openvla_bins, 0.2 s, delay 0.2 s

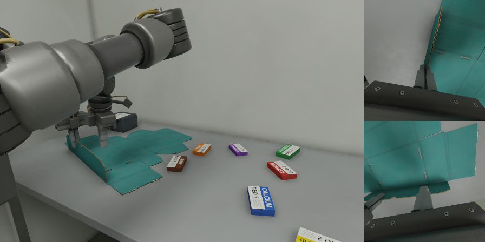R -258 73 788, -7 90 42, 64 37 -67, 0. L -414 90 933, 4 95 30, 75 -23 62, 2. Base. Camera 403, -4 -96 -29

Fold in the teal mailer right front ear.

120 149 119 126 129 125 2 128 128 128 128 128 128 0 128 128 128
